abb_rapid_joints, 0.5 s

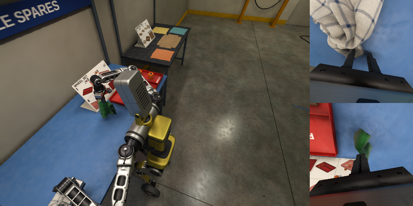R joints 116 26 -90 90 -67 101 -133, 430 -86 192, 1 0 -100, -32 95 0, 3. L joints 89 112 -86 122 -91 92 15, 242 486 21, 0 5 -100, 9 -99 -5, 35. Torso joints 313. Base. Camera -219 475 1005, 25 -63 -74, -93 -37 0
T_ROB_R: MoveAbsJ [116.3,26.2,-90.4,90.2,-66.6,100.6,-132.8], vmax, fine, tool0;
T_ROB_R: g_MoveTo 3.0;
T_ROB_L: MoveAbsJ [88.6,112.4,-86.5,122.3,-91.4,92.3,14.9], vmax, fine, tool0;
T_ROB_L: g_MoveTo 35.5;
Set_torso [313.0];
Set_base [0.0,0.0,0.0];

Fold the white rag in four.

T_ROB_R: MoveAbsJ [116.3,26.2,-90.4,90.2,-66.6,100.7,-132.9], vmax, fine, tool0;
T_ROB_R: g_MoveTo 5.3;
Set_base [-0.2,0.0,0.0];
